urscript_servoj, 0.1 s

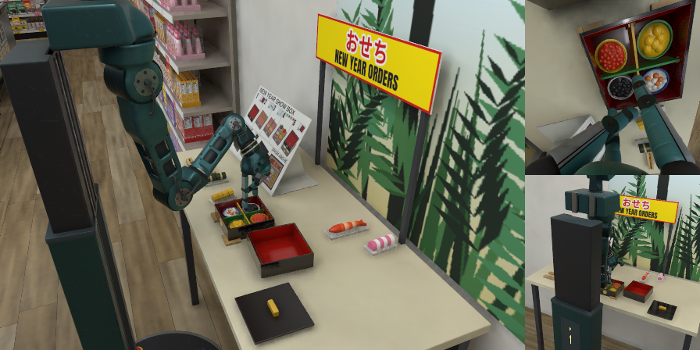R joints -29 5 121 -39 -105 -128, 393 97 81, 0 0 -100, -76 65 0, 65, tips 0 35 135, 38 22 164, -37 21 164. Torso joints 740. Base. Camera 88 -1014 810, 25 83 -49, 96 -29 -2
servoj([-0.5070, 0.0810, 2.1149, -0.6787, -1.8370, -2.2363])
rq_move(143)
set_thumb([0.000, 0.035, 0.135])
set_index([0.038, 0.022, 0.164])
set_middle([-0.037, 0.021, 0.164])
set_torso([0.740])
set_base([0.000, 0.000, 0.0000])

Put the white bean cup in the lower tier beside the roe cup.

servoj([-0.5027, 0.1149, 2.1564, -0.6875, -1.8997, -2.2903])
rq_move(142)
set_thumb([0.000, 0.035, 0.136])
set_index([0.039, 0.022, 0.164])
set_middle([-0.038, 0.022, 0.164])
